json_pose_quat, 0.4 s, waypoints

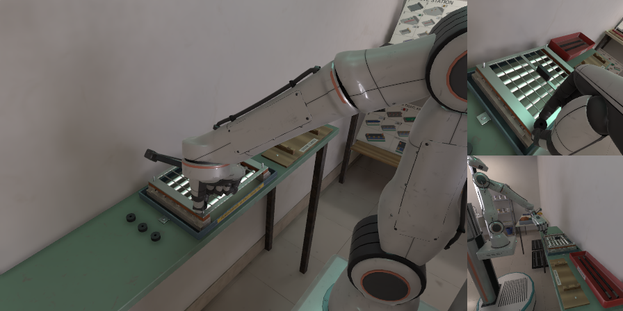R 494 13 949, 19 8 -98, 39 -92 0, 8, tips 22 45 176, 22 85 178, 10 64 90, -15 61 81, -31 59 73. Base. Camera 2 470 1570, 53 -62 -58, -77 -64 -2
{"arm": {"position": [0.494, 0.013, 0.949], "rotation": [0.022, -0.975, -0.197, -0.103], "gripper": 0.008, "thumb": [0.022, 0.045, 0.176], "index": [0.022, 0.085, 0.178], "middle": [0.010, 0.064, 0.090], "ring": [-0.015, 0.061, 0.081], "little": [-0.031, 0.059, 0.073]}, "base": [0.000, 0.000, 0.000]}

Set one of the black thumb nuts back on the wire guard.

{"arm": {"position": [0.494, 0.011, 0.948], "gripper": 0.000, "thumb": [0.023, 0.052, 0.175], "index": [0.022, 0.079, 0.176], "middle": [0.009, 0.064, 0.090], "ring": [-0.015, 0.061, 0.080], "little": [-0.030, 0.059, 0.073]}}
